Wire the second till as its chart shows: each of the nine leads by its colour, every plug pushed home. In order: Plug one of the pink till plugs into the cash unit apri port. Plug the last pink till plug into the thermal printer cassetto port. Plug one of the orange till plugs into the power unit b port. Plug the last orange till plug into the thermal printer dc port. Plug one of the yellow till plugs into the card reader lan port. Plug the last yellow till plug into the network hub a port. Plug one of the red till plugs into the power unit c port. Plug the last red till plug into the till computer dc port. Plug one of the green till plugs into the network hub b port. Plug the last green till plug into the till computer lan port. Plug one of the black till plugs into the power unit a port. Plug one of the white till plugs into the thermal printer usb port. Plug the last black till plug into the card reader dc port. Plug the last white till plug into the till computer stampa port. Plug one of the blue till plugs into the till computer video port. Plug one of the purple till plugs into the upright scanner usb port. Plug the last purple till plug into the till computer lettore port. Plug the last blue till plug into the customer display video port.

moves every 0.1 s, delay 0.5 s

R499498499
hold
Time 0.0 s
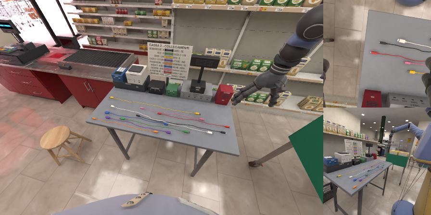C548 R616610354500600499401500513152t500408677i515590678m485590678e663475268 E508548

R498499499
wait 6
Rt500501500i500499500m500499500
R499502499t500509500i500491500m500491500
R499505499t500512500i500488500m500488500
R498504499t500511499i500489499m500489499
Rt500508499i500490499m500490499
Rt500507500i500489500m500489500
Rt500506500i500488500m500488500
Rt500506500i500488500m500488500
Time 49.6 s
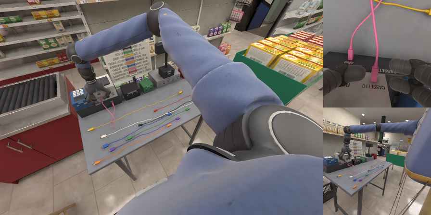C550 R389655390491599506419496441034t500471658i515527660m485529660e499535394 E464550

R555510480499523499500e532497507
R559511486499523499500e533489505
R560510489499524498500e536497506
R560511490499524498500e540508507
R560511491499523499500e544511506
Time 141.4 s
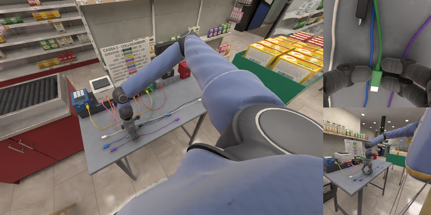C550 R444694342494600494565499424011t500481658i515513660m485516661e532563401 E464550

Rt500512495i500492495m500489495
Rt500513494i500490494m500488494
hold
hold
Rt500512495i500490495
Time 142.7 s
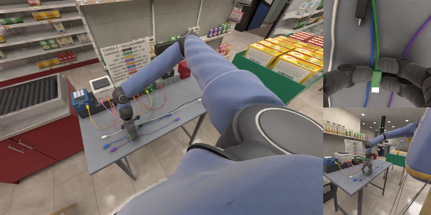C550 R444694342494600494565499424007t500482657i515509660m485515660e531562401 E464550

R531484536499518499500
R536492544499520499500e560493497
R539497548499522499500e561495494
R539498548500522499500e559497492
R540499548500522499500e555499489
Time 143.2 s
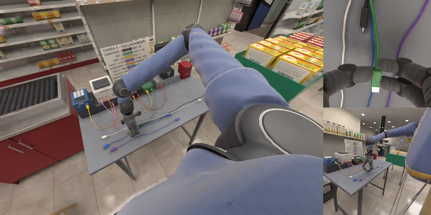C550 R449682348493600495555499416007t500483658i515510660m485515660e544553402 E464550

R540499548500522499500e553499488
R541499548500523500500e550500486
R541498549500523500500e547500485
R541498549500522499500e540501485
R540499548500522499500e535502486
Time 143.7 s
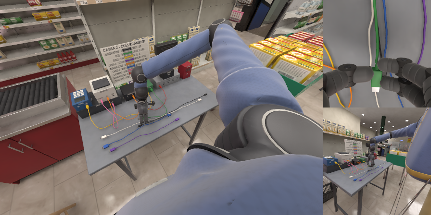C550 R468679373492600496518497402007t500483658i515510660m485515660e574551398 E464550

R540499548500522500500e533502487
R540498548500522500500e529502487
R540498549500523500500e524500488
R540499548500523500500
R535500550500522500500
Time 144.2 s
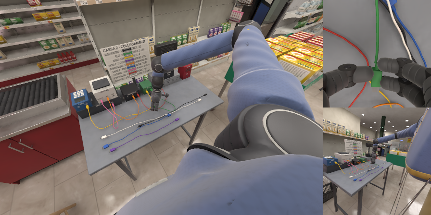C550 R490679400491600497476495403007t500483658i515510660m485515660e597551390 E464550

R527502553500522500500
R513505554500521500500
R498507550500519500500e473505514
R488508541501514499500e467504515
R483506533502508499500e467506515
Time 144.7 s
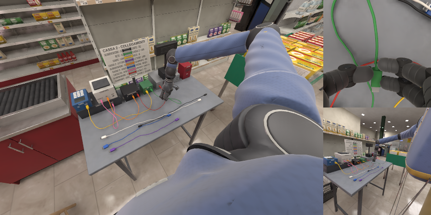C550 R511680427490600499438493422007t500483658i515510660m485515660e610551384 E464550

R484505524502504500500e472507513
R487504518e477507510
R492502511e484505506
hold
hold
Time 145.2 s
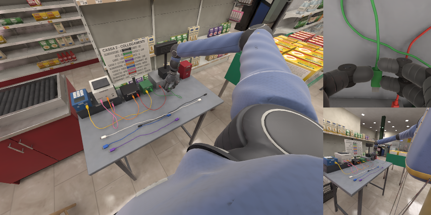C550 R513684453490600501416492446007t500483658i515510660m485515660e597554390 E464550

hold
R499498499
R495498503
R491498506501500499500
R492498507
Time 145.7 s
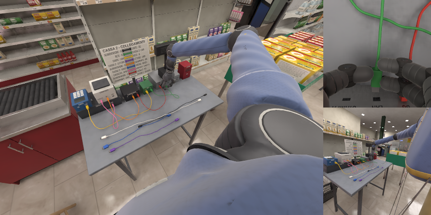C550 R509687461490599502415493448007t500483658i515510660m485515660e592555392 E464550

R495498505
R497498504
R497499503
R498499501
hold
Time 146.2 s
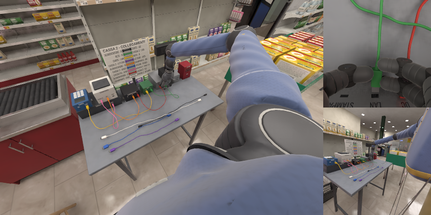C550 R506686463491600503415494448007t500483658i515510660m485515660e588555394 E464550

hold
R497498503
R495498506
R493499508
R493499508
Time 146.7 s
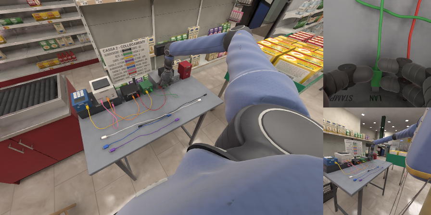C550 R505686465491600503415494448007t500483658i515510660m485515660e586556394 E464550

R494499507
hold
hold
R498498501t500511494i500491495m500489495
R500498499t500502498i500501497m500498497
